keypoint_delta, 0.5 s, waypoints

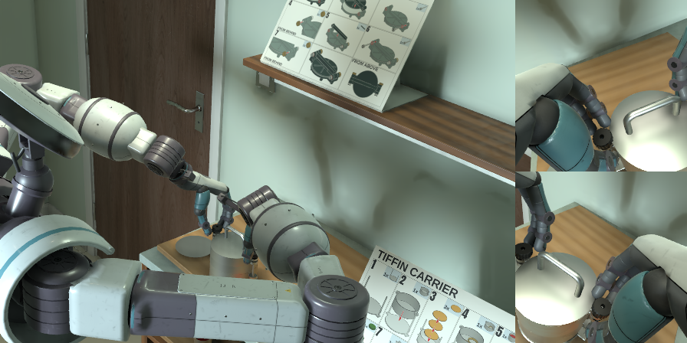R 62 1083 1607, -21 97 11, 54 2 84, 33, tips 22 32 153, 34 86 155, 9 85 155. L -43 1082 1725, 17 96 -20, -74 -1 -67, 33, tips 22 -32 153, 34 -85 154, 9 -86 154. Base. Camera 2075, 3 47 88, 100 -7 0

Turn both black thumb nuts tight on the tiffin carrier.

R507499515515498472461497471t499505500i500494500m500499500 L492499474559500539480500553t499495500i500505500m500506500 B500500500
